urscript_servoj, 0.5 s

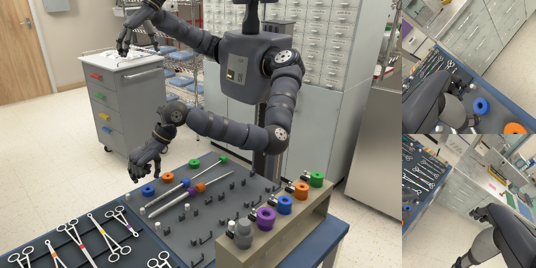R joints 121 14 -79 81 82 -98 67, 541 5 393, 0 0 -100, 100 0 0, 96, tips 15 -12 123, 21 106 124, 4 106 125, -13 107 122, -28 104 102. L joints 54 33 -38 85 44 -78 17, 665 224 69, 0 0 -100, -98 22 0, 30, tips 15 -16 125, 15 -78 125, 7 -43 74, -10 -40 66, -22 -39 59. Torso joints 653. Base. Camera 924 927 590, -49 -74 -46, -83 56 -3
servoj([2.1032, 0.2374, -1.3842, 1.4204, 1.4367, -1.7118, 1.1632]) # right
rq_move(0) # right
set_thumb([0.015, -0.012, 0.123]) # right
set_index([0.021, 0.106, 0.124]) # right
set_middle([0.004, 0.106, 0.125]) # right
set_ring([-0.013, 0.107, 0.122]) # right
set_little([-0.028, 0.104, 0.102]) # right
servoj([0.9489, 0.5818, -0.6686, 1.4850, 0.7750, -1.3591, 0.2933]) # left
rq_move(177) # left
set_thumb([0.015, -0.016, 0.125]) # left
set_index([0.015, -0.078, 0.125]) # left
set_middle([0.007, -0.043, 0.074]) # left
set_ring([-0.010, -0.040, 0.066]) # left
set_little([-0.022, -0.039, 0.059]) # left
set_torso([0.653])
set_base([0.000, 0.000, 0.0000])

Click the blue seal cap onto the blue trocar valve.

servoj([2.1028, 0.2367, -1.3843, 1.4196, 1.4366, -1.7116, 1.1632]) # right
servoj([0.9140, 0.5824, -0.6717, 1.4763, 0.7597, -1.3171, 0.2883]) # left
rq_move(178) # left
set_ring([-0.010, -0.040, 0.065]) # left
set_little([-0.021, -0.039, 0.059]) # left
set_base([0.000, 0.000, 0.0003])
